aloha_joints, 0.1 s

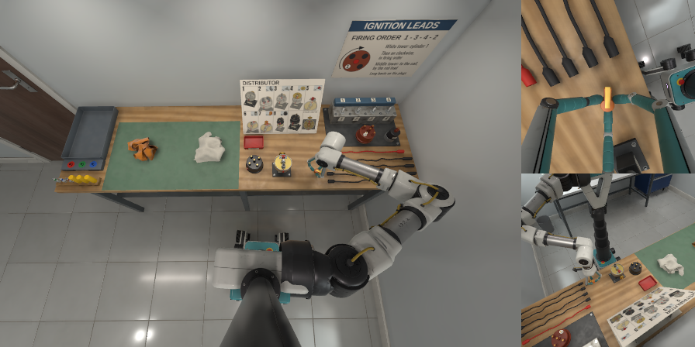R joints 73 59 -96 118 71 -76 -67, 485 -261 849, 0 0 -100, -63 77 0, 17, tips 0 -16 198, 13 7 199, -12 7 199. Torso joints 422. Base. Camera 40 -6 1921, 36 3 -93, 6 -100 -1
[1.266, 1.027, -1.676, 2.067, 1.234, -1.327, -1.164, 0.10, 0.000, -0.016, 0.198, 0.013, 0.007, 0.199, -0.012, 0.007, 0.199, 0.422, 0.000, 0.000, 0.000]

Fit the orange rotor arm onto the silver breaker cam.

[1.326, 0.974, -1.607, 2.124, 1.312, -1.440, -0.763, 0.02, 0.000, -0.005, 0.194, -0.004, -0.002, 0.192, 0.004, -0.003, 0.192, 0.422, 0.000, 0.000, 0.000]
